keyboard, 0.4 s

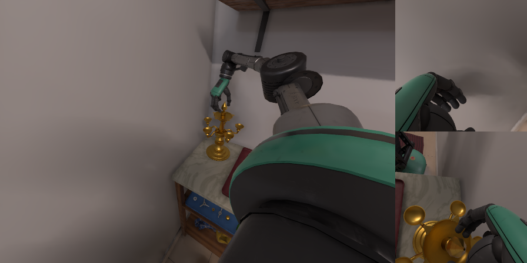R 138 283 631, 35 93 7, -84 35 -42, 45, tips 15 17 124, 24 76 125, 7 77 125, -10 40 66, -22 39 60. L -346 617 -73, -1 100 -5, 68 -3 -73, 39, tips 15 -20 124, 21 -74 125, 4 -74 126, -12 -75 122, -28 -76 109. Base. Head -46 34. Camera 604, 1 57 82, 100 -1 0

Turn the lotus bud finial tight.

R> a1 s2 q42
